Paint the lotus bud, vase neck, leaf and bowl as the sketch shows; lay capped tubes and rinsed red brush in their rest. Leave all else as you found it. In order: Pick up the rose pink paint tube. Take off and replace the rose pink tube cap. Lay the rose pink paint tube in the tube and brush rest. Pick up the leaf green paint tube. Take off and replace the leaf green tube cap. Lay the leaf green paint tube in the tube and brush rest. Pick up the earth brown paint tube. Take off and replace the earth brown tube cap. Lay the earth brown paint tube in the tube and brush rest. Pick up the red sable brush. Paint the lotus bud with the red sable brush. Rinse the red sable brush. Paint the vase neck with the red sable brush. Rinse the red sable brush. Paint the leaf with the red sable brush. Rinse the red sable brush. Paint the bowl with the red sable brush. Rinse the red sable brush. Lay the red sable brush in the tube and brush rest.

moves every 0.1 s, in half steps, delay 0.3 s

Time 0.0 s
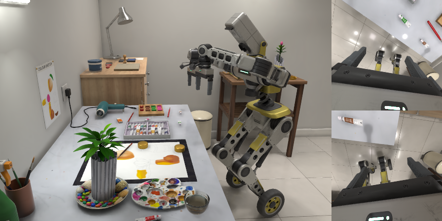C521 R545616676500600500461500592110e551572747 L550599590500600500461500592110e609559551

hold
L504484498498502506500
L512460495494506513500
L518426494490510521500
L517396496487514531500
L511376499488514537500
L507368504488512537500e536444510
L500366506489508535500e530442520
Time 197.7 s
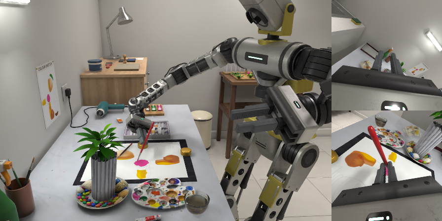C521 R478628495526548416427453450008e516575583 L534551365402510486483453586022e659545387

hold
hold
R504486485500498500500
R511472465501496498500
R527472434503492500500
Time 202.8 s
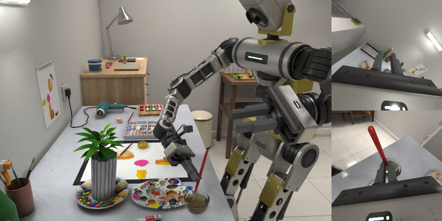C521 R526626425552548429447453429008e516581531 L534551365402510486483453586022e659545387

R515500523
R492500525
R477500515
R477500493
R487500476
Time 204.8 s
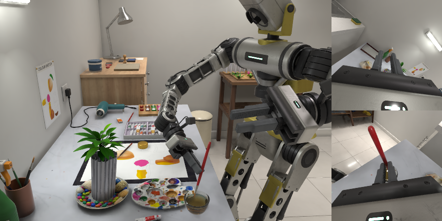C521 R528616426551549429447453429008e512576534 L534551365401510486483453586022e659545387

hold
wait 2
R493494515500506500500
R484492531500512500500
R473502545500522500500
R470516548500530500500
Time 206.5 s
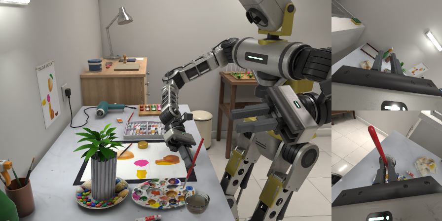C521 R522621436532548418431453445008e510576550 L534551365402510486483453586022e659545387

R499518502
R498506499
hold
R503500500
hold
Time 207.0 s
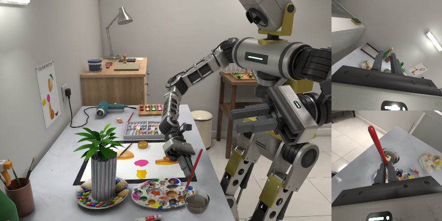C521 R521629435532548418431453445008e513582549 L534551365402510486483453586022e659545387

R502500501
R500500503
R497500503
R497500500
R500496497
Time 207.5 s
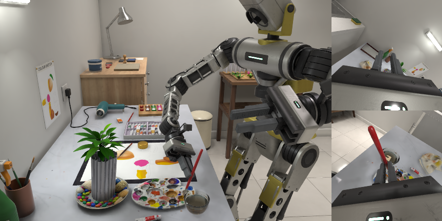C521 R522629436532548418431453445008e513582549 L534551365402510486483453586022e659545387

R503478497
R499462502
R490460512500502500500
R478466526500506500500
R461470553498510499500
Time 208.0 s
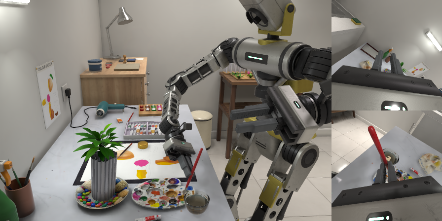C521 R521626435532548418431453445008e511579549 L534551365402510486483453586022e659545387

R445472581497514497500
R442476600498516499500
R445482606498518499500
R453490609500520500500
R460498613501522498500
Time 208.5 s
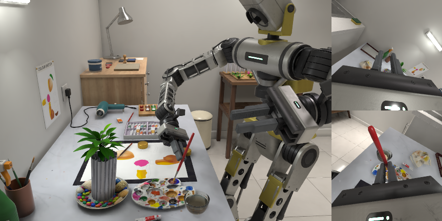C521 R511617450525547415426453452008e509572568 L534551365401510486483453586022e659545387

R469508612502520501500
R476520603502518501500
R486528572502514501500
R496532539
R498522514500502500500
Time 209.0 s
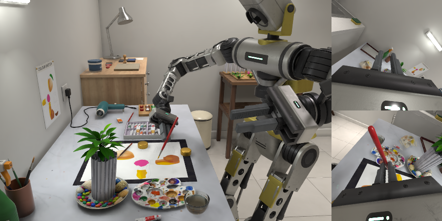C521 R500616481508548412418453467008e520566595 L534551365401510486483453586022e659545387

hold
R500502500
hold
R499502502
R488506511
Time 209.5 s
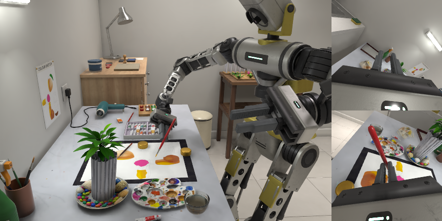C521 R499621489503548412417453471008e523567598 L534551365402510486483453586022e659545387

R478512520
R483526517
R494534508
R499532502
R500524500
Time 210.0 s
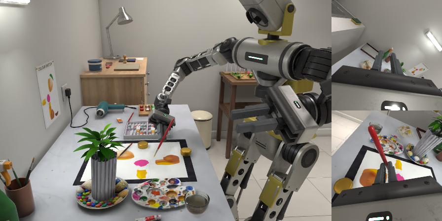C521 R496624492503548412417453471008e524569599 L534551365402510486483453586022e659545387

R500512500
R500506500
hold
hold
R500504500
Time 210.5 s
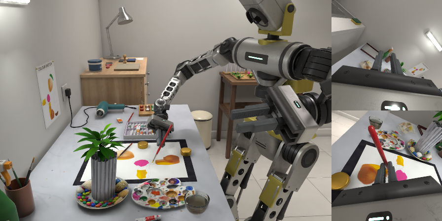C521 R495629492503547412417452471008e525573597 L534551365401510486483453586022e659545387

R500502500
R510502501
R517500499
R505500497
R484500494
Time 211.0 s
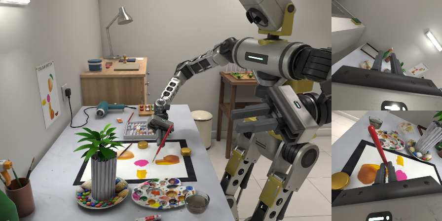C521 R496629492503548412417452471008e525572598 L534551365402510486483453586022e659545387

R473500495
R474500497
R489502501
R505502504
R518502510
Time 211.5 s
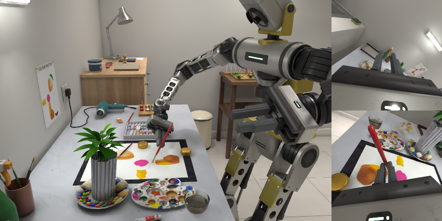C521 R494629491503548412417453471008e524573596 L534551365402510486483453586022e659545387

R524502512
R522500511501500498500
R515500507
R500500503
R490500499
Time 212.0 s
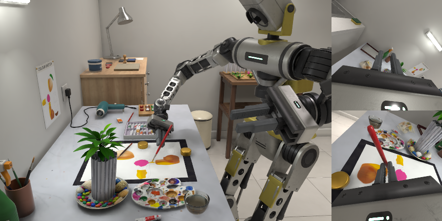C521 R497629493503548412417453471008e526572599 L534551365401510486483453586022e659545387

R480500496
R475500495
R480502496
R486502498
R496502502
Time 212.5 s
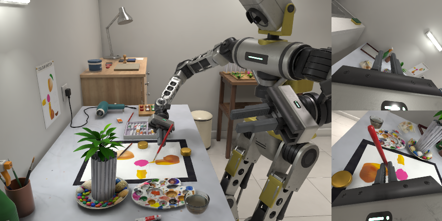C521 R495629493503548412416453471008e525572598 L534551365402510486483453586022e659545387

R508502506
R519502511
R525500511
R524500509
R515500504
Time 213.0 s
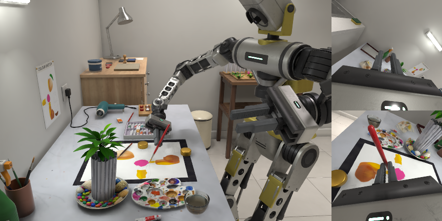C521 R494629494503548412417453471008e526572599 L534551365402510486483453586022e659545387

R496500502
R480500499
R473500498
R474500497
R486502498
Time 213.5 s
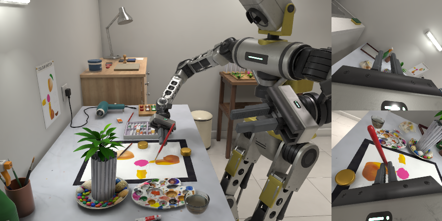C521 R497629495503548412416453471008e526571600 L534551365401510486483453586022e659545387

R497502503
R502502504
R505502504
R503500503
hold
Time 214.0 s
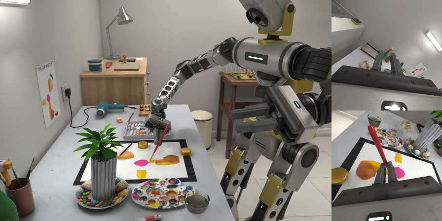C521 R493629495503548412417453471008e526572599 L534551365402510486483453586022e659545387

R500494500
R500486500
R500472500
R500460500
R500472500
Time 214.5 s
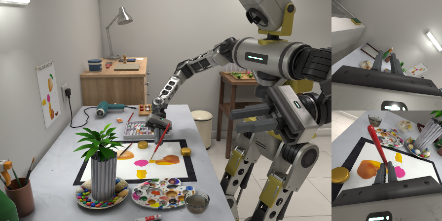C521 R493629496503548413416453471008e526571599 L534551365402510486483453586022e659545387

hold
hold
R500500500
R500496497
R503482484500496500500
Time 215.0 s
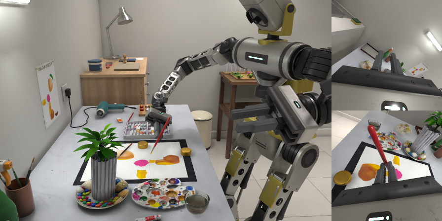C521 R493623496503548412416453471008e525568601 L534551365402510486483453586022e659545387

R510470464500492500500
R524472428501486498500
R538482396501480498500
R545490381501478498500
R549494379501480498500
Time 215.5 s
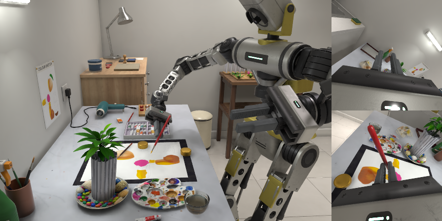C521 R495618490507548413418453468008e521567596 L534551365402510486483453586022e659545387

R555498382500482500500
R559500383500482500500
R561502387499484502500
R561506397499488502500
R549512423499492502500
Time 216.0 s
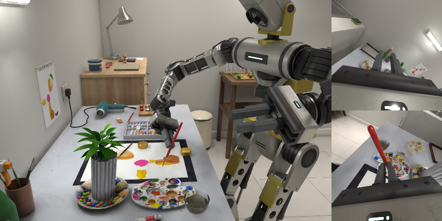C521 R509616457525549416425455452008e509572568 L534551365402510486483453586022e659545387

R533516452499496502500
R514510478
hold
hold
hold
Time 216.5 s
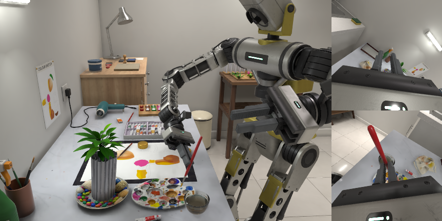C521 R522619435532548418430453445008e509575550 L534551365402510486483453586022e659545387

hold
hold
R499502502
hold
hold
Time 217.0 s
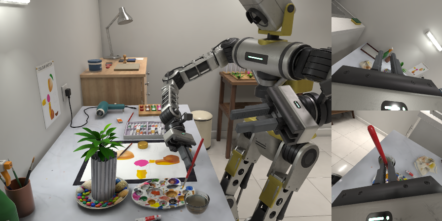C521 R522619435531548418430453446008e509575550 L534551365402510486483453586022e659545387

hold
R502524501
R503546500
R503546500
R500534500
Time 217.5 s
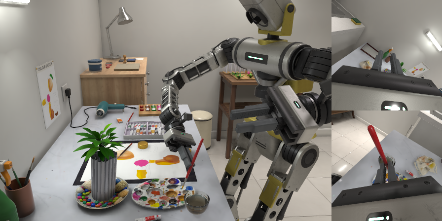C521 R521620435531548418430453446008e510577550 L534551365402510486483453586022e659545387

R498518499
R498506499
hold
R503500500
hold
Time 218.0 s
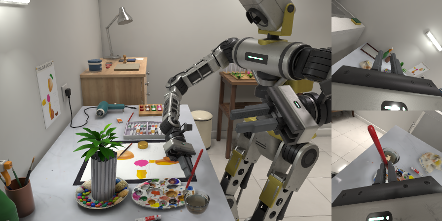C521 R522629435531548418430453446008e513582549 L534551365402510486483453586022e659545387

R502500501
R500500503
R497500503
hold
R500496497
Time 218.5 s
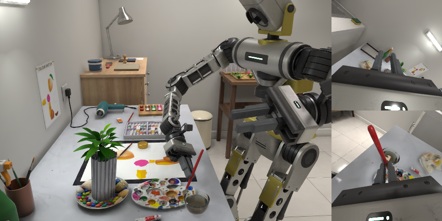C521 R522629436531548418430453446008e513582549 L534551365402510486483453586022e659545387

R501478498
R499456502
R488450514
R476456529500504500500
R458468559500510500500
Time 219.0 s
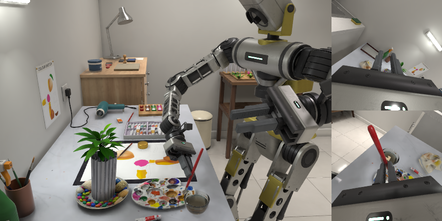C521 R522626436531548418430453446008e511578550 L534551365402510486483453586022e659545387

R442480587500514500500
R438490602498518499500
R441498607498518499500
R449502611500520500500
R457502613500520500500
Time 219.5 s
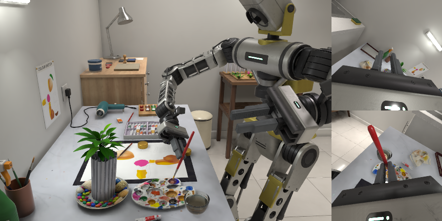C521 R511616451524548416426453452008e509571569 L534551365401510486483453586022e659545387

R468506609498520499500
R477514598498518499500
R489522566500512500500
R497528534500506500500
R500520513
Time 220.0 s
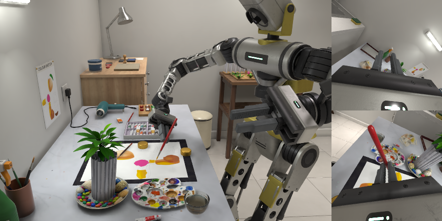C521 R499617482507548412418453468008e520567595 L534551365401510486483453586022e659545387

hold
hold
hold
hold
hold
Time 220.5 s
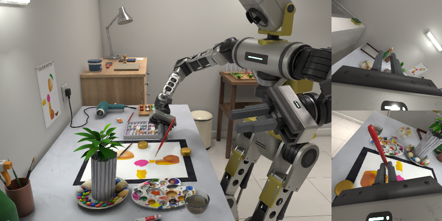C521 R498622489504548412416453471008e523568598 L534551365402510486483453586022e659545387

hold
R500500497
hold
R500500500
hold
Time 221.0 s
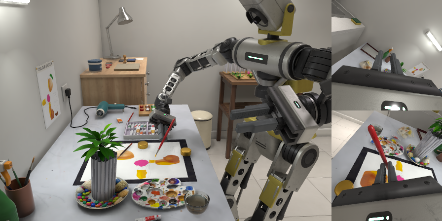C521 R498622489504548412416453471008e523568598 L534551365402510486483453586022e659545387

R500504500
R502520501
R500534503
R499534502
R500528500
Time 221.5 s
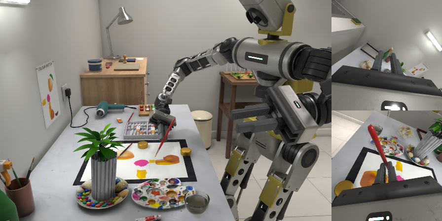C521 R498624489504548412416453471008e524570598 L534551365402510486483453586022e659545387

R497516500
R494506500
R493502502
R493502502
R497502503
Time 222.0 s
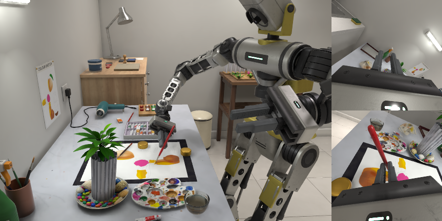C521 R498629489504547412416453471008e525574596 L534551365402510486483453586022e659545387

R503502505
R505502507
R506500505
R494500500
R481500495
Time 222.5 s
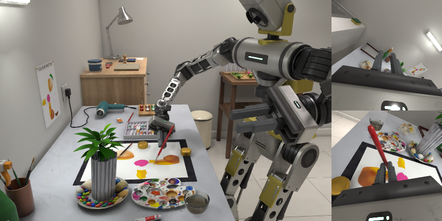C521 R497629490504547412416453471008e525573597 L534551365402510486483453586022e659545387

R474500494
R477500496500502500500
R492502501
R506502505
R518502510
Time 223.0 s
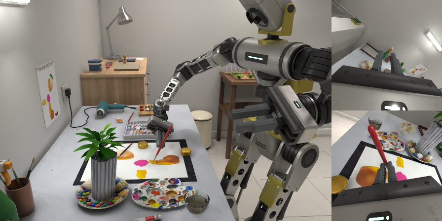C521 R494629489504548412416453471008e524574595 L534551365402510486483453586022e659545387

R521500512
R519500511
R512500507
R497500500
R481500497
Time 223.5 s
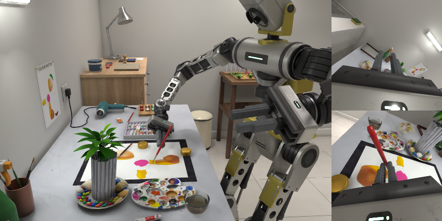C521 R497629492503547412416453472008e526573598 L534551365401510486483453586022e659545387

R473500495
R475500495
R490500499
R505502504
R516502509
